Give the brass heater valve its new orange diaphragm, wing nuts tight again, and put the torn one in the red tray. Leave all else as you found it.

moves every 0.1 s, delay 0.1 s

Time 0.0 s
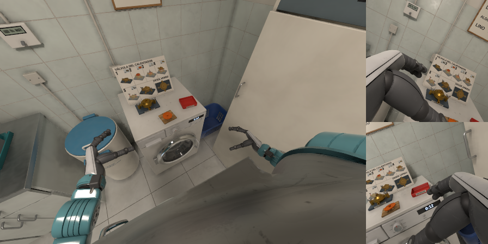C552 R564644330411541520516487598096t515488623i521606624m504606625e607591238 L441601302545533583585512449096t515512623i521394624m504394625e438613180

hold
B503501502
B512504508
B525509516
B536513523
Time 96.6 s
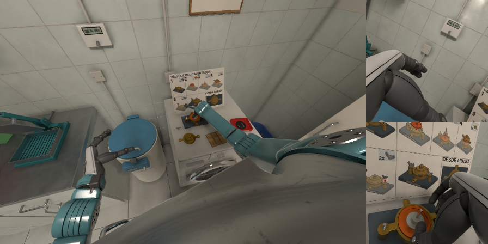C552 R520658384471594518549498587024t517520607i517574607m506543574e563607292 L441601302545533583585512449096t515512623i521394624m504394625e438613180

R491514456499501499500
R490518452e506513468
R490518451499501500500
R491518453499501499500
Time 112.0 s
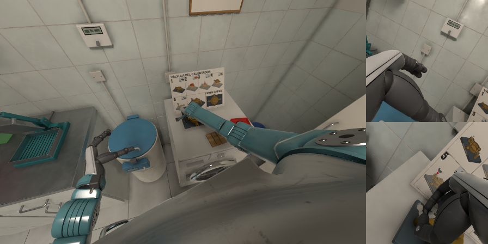C552 R504664385499600504474496597002t518533607i518557609m506544563e556599305 L441601302545533583585512449096t515512623i521394624m504394625e438613180

R512500511
R506510505
R501510501
hold
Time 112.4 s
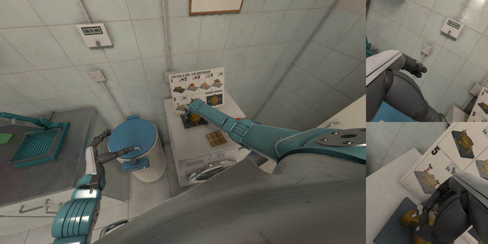C552 R508666388499600503474496597002t518533607i518557608m506545563e556597306 L441601302545533583585512449096t515512623i521394624m504394625e438613180

hold
hold
R499505500500499500500
R497510501
R497512501
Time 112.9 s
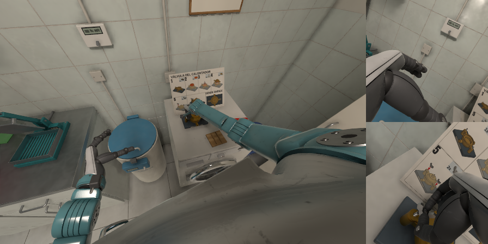C552 R507667388499600503474496596002t518533607i518557608m506545563e554597307 L441601302545533583585512449096t515512623i521394624m504394625e438613181

R498510500
R500507499
hold
hold
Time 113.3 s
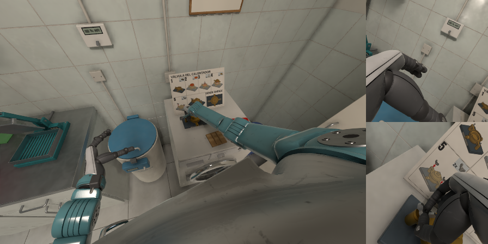C552 R507671388499600504474496596002t518533606i518557609m506545563e552597307 L441601302545533583585512449096t515512623i521394624m504394625e438613180

Rt499503498i501494497
Rt500501499i501498499
Rt500499500i500501500
Ri500501500
Rt500497500i499501500
Rt500497500i499502499
R500500500t500494501i499507499m500500502
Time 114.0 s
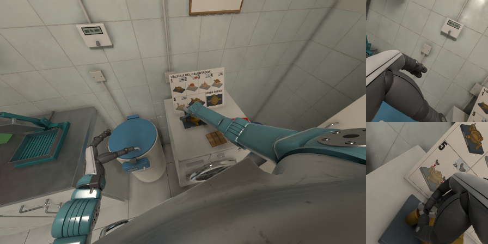C552 R507671388499600504474496596005t518532606i518559609m506545563e552597307 L441601302545533583585512449096t515512623i521394624m504394625e438613180

Rt499490500i498513498m500499506
Rt498487502i498516499
Rt497484507i498516504m500500506
Rt498485513i499515513m500500506
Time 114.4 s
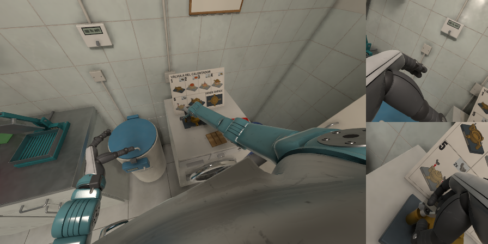C552 R507671388499600503473496596025t516519608i516575608m506544568e552597307 L441601302545533583585512449096t515512623i521394624m504394625e438613181

Rt499483515i499513517
Rt501487510i500511511
Rt501494504m500500501
Rt500499501
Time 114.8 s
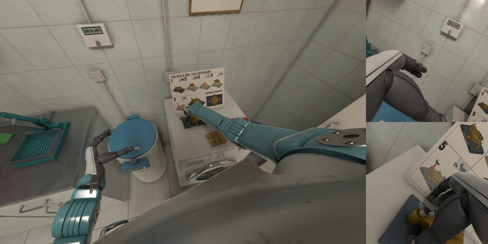C552 R507671388499600504473496596052t515501624i515592625m506544573e552597307 L441601302545533583585512449096t515512623i521394624m504394625e438613180

Rt500500501
Rt500499500
hold
hold
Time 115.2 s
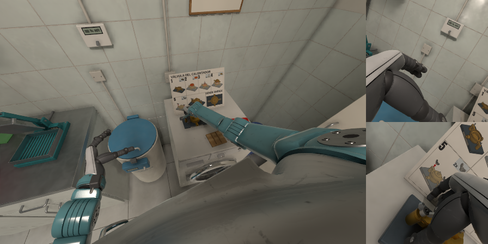C552 R507671388499600504473496596054t515499625i515594625m506544574e552597307 L441601302545533583585512449096t515512623i521394624m504394625e438613180

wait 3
R500500499
R500498495
R501495490
R501493488
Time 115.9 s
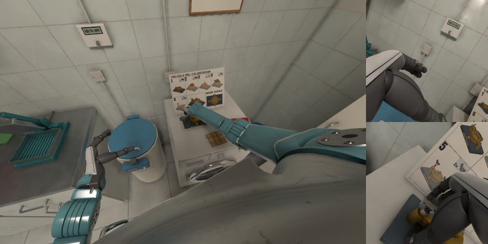C552 R507670386499600504473496596055t515499624i515594625m506544574e555598305 L441601302545533583585512449096t515512623i521394624m504394625e438613180

R501493488501500500500
R501493488
R502494488
R505496492
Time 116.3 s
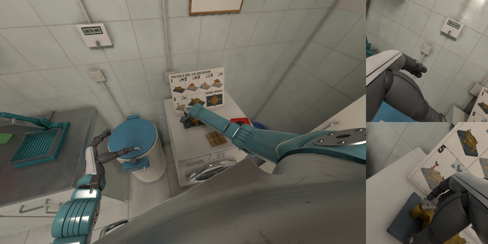C552 R507667381499600505474495596055t515499624i515594625m506544574e559601302 L441601302545533583585512449096t515512623i521394624m504394625e438613180

R508499497
R509500499
R509501497
R508500495
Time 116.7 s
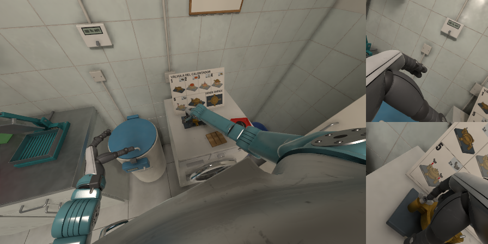C552 R510666379499600505473495596055t515499624i515594625m506544574e563601300 L441601302545533583585512449096t515512623i521394624m504394625e438613180

R507500494
R505500492i500499501
R503500491500500500500
R500501490i500496501
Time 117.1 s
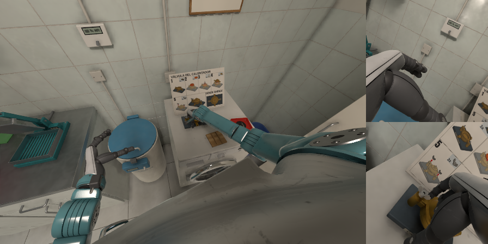C552 R513666377499600505473495596057t515499624i515598625m506544574e567602298 L441601302545533583585512449096t515512623i521394624m504394625e438613180

R498501490i500494501
R496501491i500493501
R493501492i500493501
R490501494i501493501e498500500
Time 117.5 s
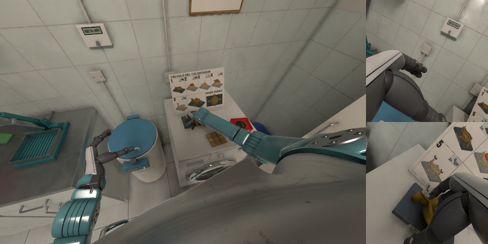C552 R512666374499600505474495596056t515499624i514596625m506544574e568603296 L441601302545533583585512449096t515512623i521394624m504394625e438613180

R489500496
R489500499
R489501501
R489501503i502500501
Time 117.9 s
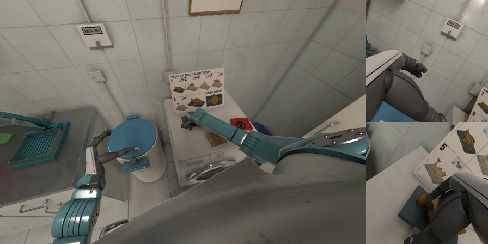C552 R508666373499600505474495596053t515499624i514590626m506544574e567603297 L441601302545533583585512449096t515512623i521394624m504394625e438613181

R491500506i502502501
R493500508i502504500
R495500509i501505499
R498499510i501506499
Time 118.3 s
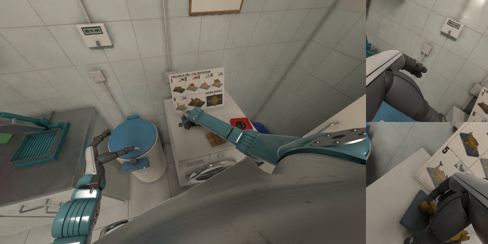C552 R505667375499600504474496596052t516499624i516588627m506544574e562603299 L441601302545533583585512449096t515512623i521394624m504394625e438613181

R502499510i501508499
R505499510i500510499
R507500509i499510498
R509500507i498508498
